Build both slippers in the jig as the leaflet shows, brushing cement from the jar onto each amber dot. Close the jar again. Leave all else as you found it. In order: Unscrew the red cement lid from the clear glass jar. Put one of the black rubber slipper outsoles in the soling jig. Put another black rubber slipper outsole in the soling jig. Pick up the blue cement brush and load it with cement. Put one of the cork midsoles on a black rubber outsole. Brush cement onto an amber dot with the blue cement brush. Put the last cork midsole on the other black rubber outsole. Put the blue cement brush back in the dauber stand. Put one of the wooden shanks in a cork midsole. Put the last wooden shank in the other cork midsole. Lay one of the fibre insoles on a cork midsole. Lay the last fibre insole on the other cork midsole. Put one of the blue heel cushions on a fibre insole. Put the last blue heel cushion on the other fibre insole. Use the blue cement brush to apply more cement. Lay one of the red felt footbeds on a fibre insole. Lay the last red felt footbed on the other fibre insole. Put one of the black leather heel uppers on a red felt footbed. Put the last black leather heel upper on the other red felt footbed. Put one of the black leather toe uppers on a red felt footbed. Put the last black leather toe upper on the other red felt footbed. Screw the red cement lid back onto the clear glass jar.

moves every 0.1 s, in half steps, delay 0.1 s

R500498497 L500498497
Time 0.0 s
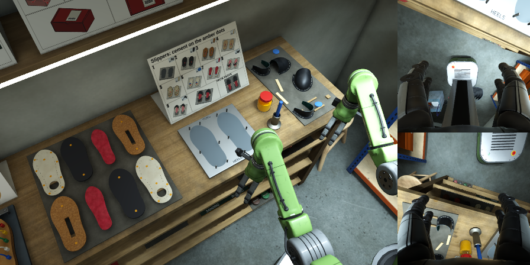C556 R631763432500600500435500424126t518426647i518574647m482574647r482426647e648723360 L548764375500600500565500576126t518574647i518426647m482426647r482574647e574728308

R490494497500508500500t500506500i500494500m500494500r500506500 L495496490500492500500
R473488495500520500500t500512500i500489500m500489500r500511500e495496506 L486494477500478500500
R451480492500538500500i500489500m500489500r500511500e491498511 L473492461500460500500
R433474489500552500500t500509499i500489499m500489499r500511499 L462490446500444500500
R420470489500560500500t500506500i500489500m500489500r500511500 L457490439500436500500
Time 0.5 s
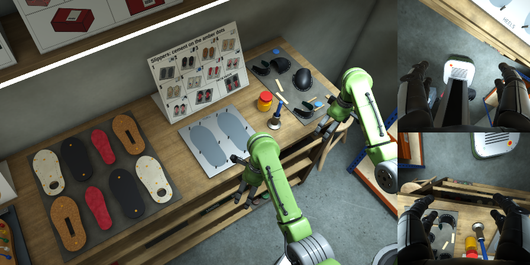C556 R622760431500600500418500442106t518439647i518561647m482561647r482439647e646721361 L543762369500600500542500591126t518574647i518426647m482426647r482574647e573727303

R415468488500562500500t500505500i500489500m500489500r500511500e476486522 L456488438500434500500
R417466489502564501500t500506500i500488500m500488500r500512500 L456486438500434500500
R418468491502564501500t500507500i500489500m500489500r500511500e469490526 L454488440500434500500
R420470489500564503500t500508500i500490500m500490500r500510500 L454488440497434500500
R418470491500564503500t500508500i500495500m500495500r500505500 L456488438497434500500
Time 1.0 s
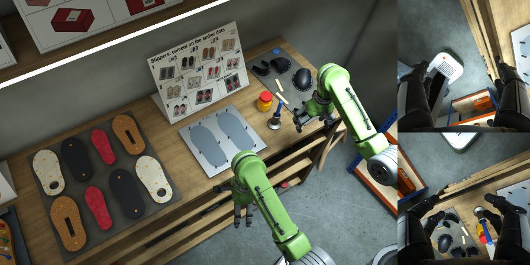C556 R600752428500600500400500496080t518449647i518545647m482545647r482455647e639716367 L531759353500600501482499598126t518574647i518426647m482426647r482574647e573725294

R421468490499562502500t500508500i500496500m500496500r500504500e462474526 L457488439499432502500
R427470490500556500500t500501500i500499500m500499500r500501500 L457488439500434500500
R440476493502546501500t500504500i500487499m500487499r500513499 L456486438500434500500
R456482493502536501500t500501500i500499500m500499500r500501500 L456488438497434500500
R474488493500522503500t500504500i500501500m500501500r500499500 L457488439497434500500
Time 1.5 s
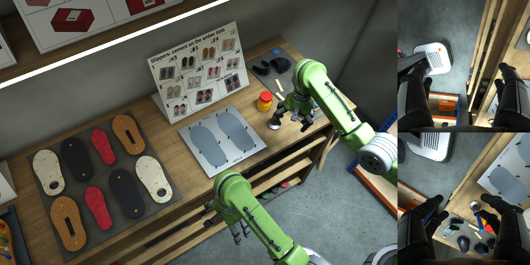C556 R582746427501600500409501542063t518456647i518536646m482536646r482464646e630708372 L519756337500600501429500570126t518574647i518426647m482426647r482574647e572721288

R490494497500510503500t500503500 L457488439500434500500
L457486439500434500500
L457486439499434502500
L457488439497434500500
L456488441497434500500
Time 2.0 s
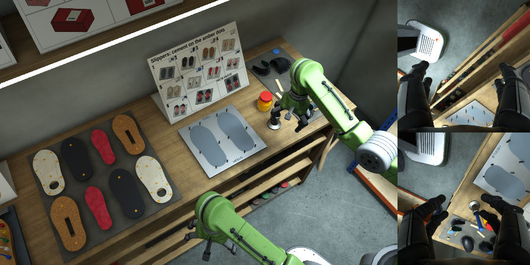C556 R581745426500600500411500546066t518459647i518541647m482541647r482459647e630708372 L507753321500600501401500516126t518574647i518426647m482426647r482574647e569718285

L456488441500434500500
L457486439499434502500
L458486438499434502500
L457486439499434502500
L457488442500436500500
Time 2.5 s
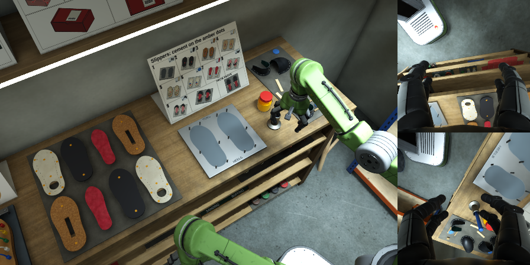C556 R581745426500600500411500545066t518459647i518541647m482541647r482459647e630708372 L495750305500600501410500456126t518574647i518426647m482426647r482574647e563715282

L462488446500440500500
L470490455499452502500
L476492466499464502500
L486494480499478502500
hold
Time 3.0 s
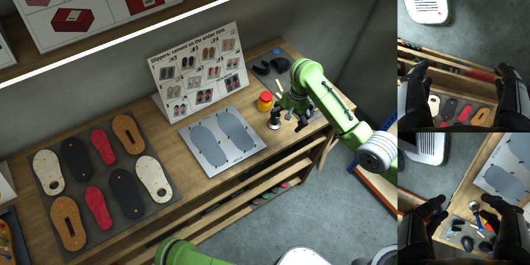C556 R580745426500600500411500545066t518459647i518541647m482541647r482459647e630708372 L487748295500600501435501424126t518574647i518426647m482426647r482574647e558713280

L503498497
L503498500500500500500
L503498500
hold
hold
hold
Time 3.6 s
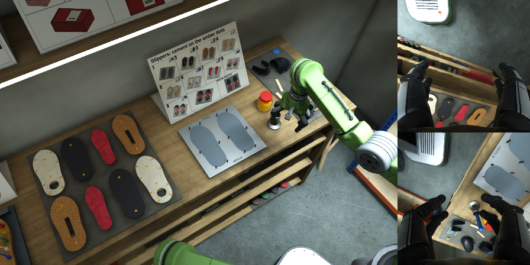C556 R580745426500600500411500545066t518459647i518541647m482541647r482459647e630708372 L487748295500600500435500424126t518574647i518426647m482426647r482574647e558713280

R504498498 L504498498
hold
hold
hold
B503498495
B509494482
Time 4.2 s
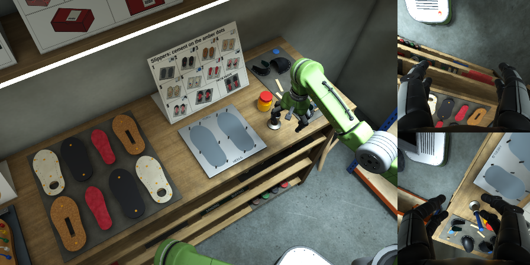C556 R581745426500600500411500546066t518459647i518541647m482541647r482459647e630708372 L487747295500600500435500424126t518574647i518426647m482426647r482574647e558713280

B518487464
B526481449
B531477438
L502498513 B533475433
B533475434
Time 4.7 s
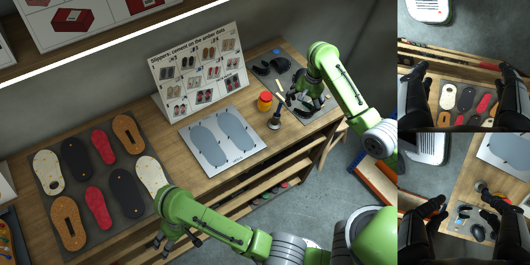C556 R603745451500600500421500562066t518459647i518541647m482541647r482459647e641708388 L486748340500600500422500438126t518574647i518426647m482426647r482574647e553713312

B529478442
B523483454
B515490470
hold
hold
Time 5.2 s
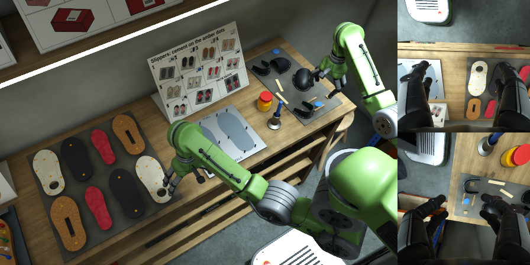C556 R623745467499600500431500572066t518459647i518541647m482541647r482459647e651708398 L491747373500600500414500449126t518574647i518426647m482426647r482574647e553712335

hold
hold
hold
hold
hold
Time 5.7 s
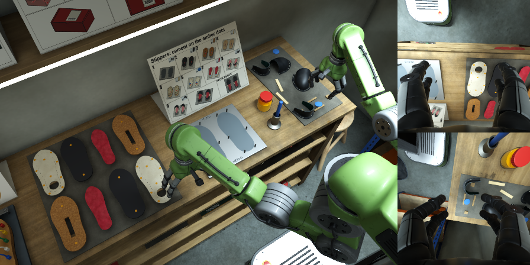C556 R621745466500600500431500572066t518459647i518541647m482541647r482459647e650708399 L490748372500600500414500449126t518574647i518426647m482426647r482574647e552713335

hold
hold
hold
R497498497
R480502504500496500500
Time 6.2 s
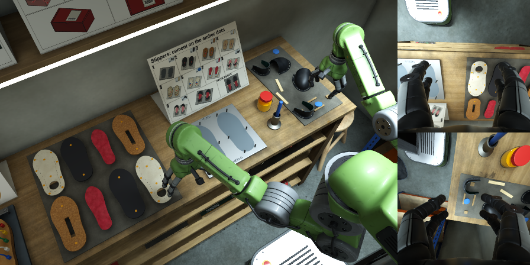C556 R621745466500600500431500572066t518459647i518541647m482541647r482459647e650708399 L490747371500600500414500449126t518574647i518426647m482426647r482574647e552713335

R458504512500492500500
R429506518500488500500
R408508521500484500500
R400510522502482501500
R397514522502482501500
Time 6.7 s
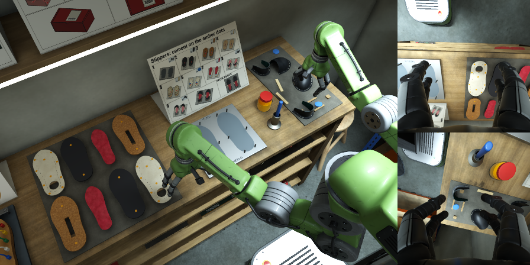C556 R602747471501600499423501563066t518459647i518541647m482541647r482459647e640707408 L490747372500600500414500449126t518574647i518426647m482426647r482574647e552713335

R400516522502482501500
R402520522503482503500
R405528521503482503500
R412538519503484503500
R441540513503490503500
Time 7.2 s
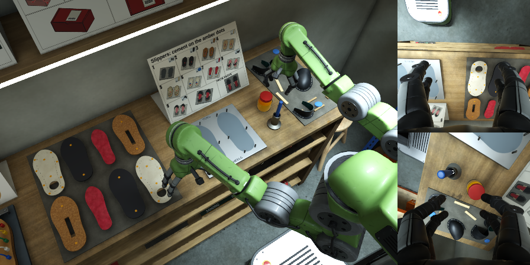C556 R576754476501600499414502550066t518459647i518541647m482541647r482459647e624706418 L490747372500600500414500449126t518574647i518426647m482426647r482574647e552713335

R474538506503494503500
R494528500
R501518498
R504510498
R504506498
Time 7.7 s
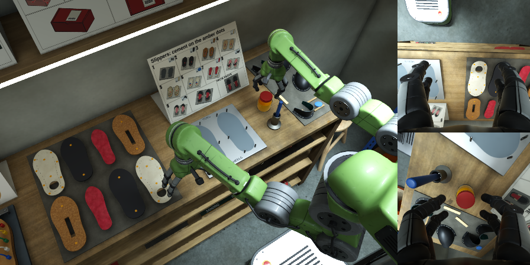C556 R572761477500600500412500548066t518459647i518541647m482541647r482459647e622708419 L490747372500600500414500449126t518574647i518426647m482426647r482574647e552713335

R503504500
hold
R503498500
hold
hold
hold
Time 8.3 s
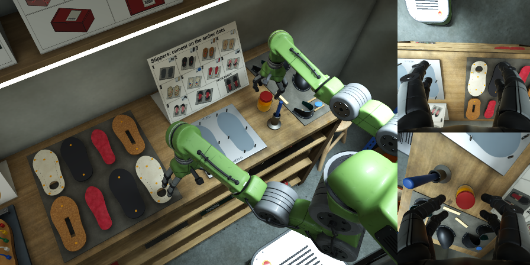C556 R572762477500600500412500548066t518459647i518541647m482541647r482459647e622709419 L490747372500600500414500449126t518574647i518426647m482426647r482574647e552713335

hold
R504498498
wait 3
R503508503
R503520505
R505530512
R504538517499500502500
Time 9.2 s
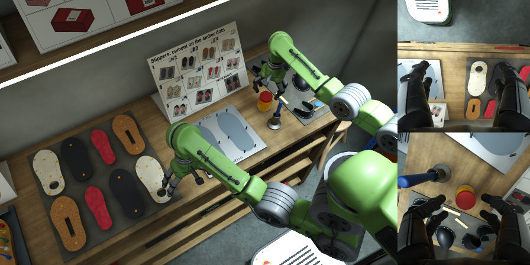C556 R573765478500600500412500548066t518459647i518541647m482541647r482459647e622709419 L490747372500600500414500449126t518574647i518426647m482426647r482574647e552713335

R504542514
R502540504
R501530498
R503522497
R503512497
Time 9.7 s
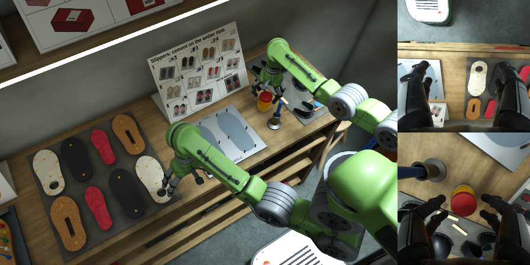C556 R573775481500600499412500548066t518459647i518541647m482541647r482459647e622712421 L490747372500600500414500449126t518574647i518426647m482426647r482574647e552713335

hold
hold
Rt500503500i500497500m500497500r500503500
Rt500505500i500495500m500495500r500505500
Rt500505500
Rt500505500i500495500m500495500r500505500
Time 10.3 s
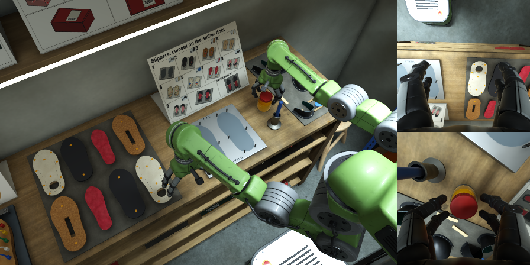C556 R573776481500600500412500548058t518463647i518537647m482537647r482463647e622713421 L490747372500600500414500449126t518574647i518426647m482426647r482574647e552713335

Rt500505500i500495500m500495500r500505500
Rt500505500i500495500m500495500r500505500
Rt500505500i500495500m500495500r500505500
Rt500505500i500495500m500495500r500505500
Rt500505500i500495500m500495500r500505500
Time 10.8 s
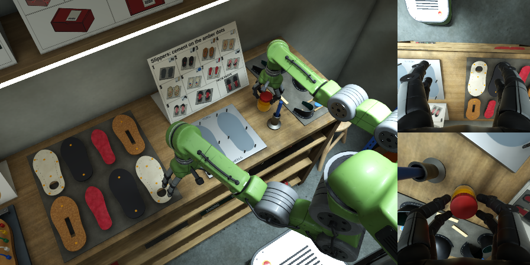C556 R573776481500600500412500548044t518470647i518531647m482531647r482469647e622713421 L490747372500600500414500449126t518574647i518426647m482426647r482574647e552713335

Rt500505500i500495500m500495500r500505500
Rt500505500i500495500m500495500r500505500
Rt500501500i500499500m500499500r500505500
Rt500506498i500492498m500492498r500508498
Rt500516494i500477492m500477492r500522492
Rt500525489i500464484m500464484r500534484
Rt500527489i500462482m500462482r500536483
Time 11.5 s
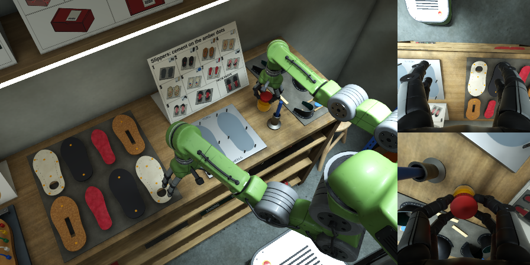C556 R573776481500600500412500548034t519475646i518526646m482526646r482475646e622713421 L490747372500600500414500449126t518574647i518426647m482426647r482574647e552713335

Ri500463483m500463483
Rt499525490
R504494498
R503486500
R501478498
R501462498
